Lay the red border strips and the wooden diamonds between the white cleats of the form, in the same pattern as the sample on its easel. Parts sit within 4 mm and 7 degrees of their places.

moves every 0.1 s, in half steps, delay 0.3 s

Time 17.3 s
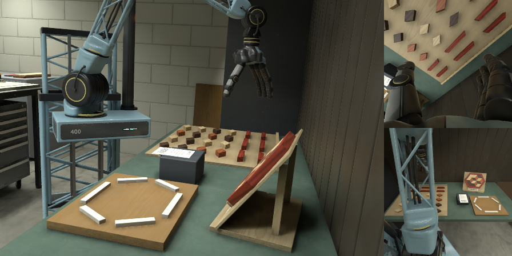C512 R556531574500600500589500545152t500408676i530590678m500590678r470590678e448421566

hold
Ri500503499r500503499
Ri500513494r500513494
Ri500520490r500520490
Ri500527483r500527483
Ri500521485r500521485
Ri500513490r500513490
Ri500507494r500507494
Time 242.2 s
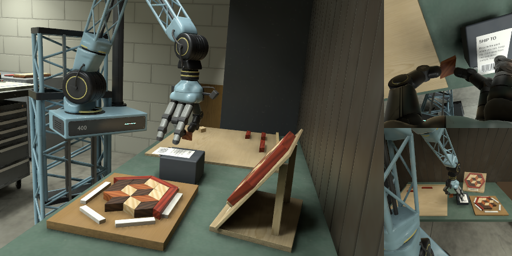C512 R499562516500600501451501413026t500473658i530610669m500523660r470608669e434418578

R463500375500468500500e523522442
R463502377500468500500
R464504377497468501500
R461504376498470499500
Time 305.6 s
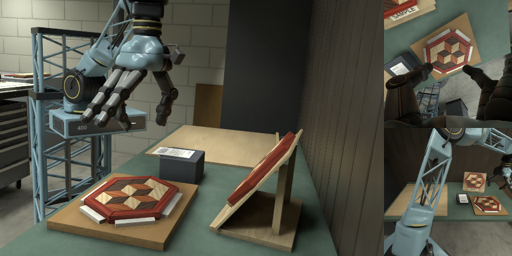C512 R477534428500600500431500428070t500452674i530624657m500546676r470623658e460442541

hold
hold
hold
hold
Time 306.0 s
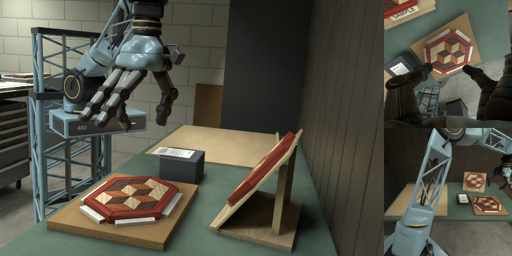C512 R477534428500600500431500428070t500452674i530624657m500546676r470625657e460442541

hold
hold
hold
hold
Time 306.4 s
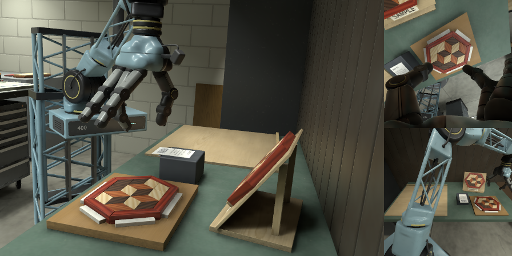C512 R477534428500600500431500428070t500452674i530624657m500546676r470625657e460442541

done
